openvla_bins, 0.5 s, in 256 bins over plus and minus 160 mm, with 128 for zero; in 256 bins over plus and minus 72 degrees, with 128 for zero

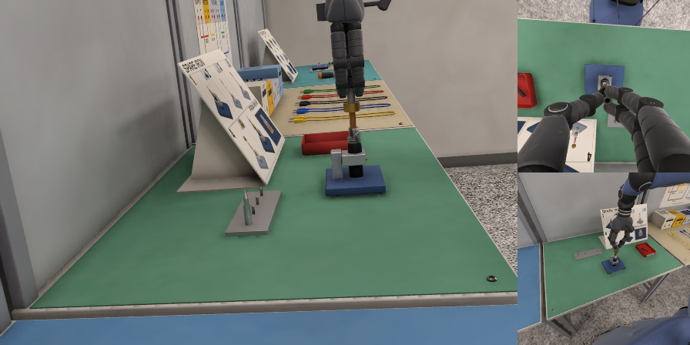R 171 -164 1070, 12 97 23, -14 25 -96, 0, tips 0 -11 177, 15 11 178, -15 11 178. Base. Camera 337, -11 -96 -26

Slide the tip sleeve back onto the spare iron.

129 140 131 128 128 128 0 128 128 128 128 128 128 128 128 128 128 128 128
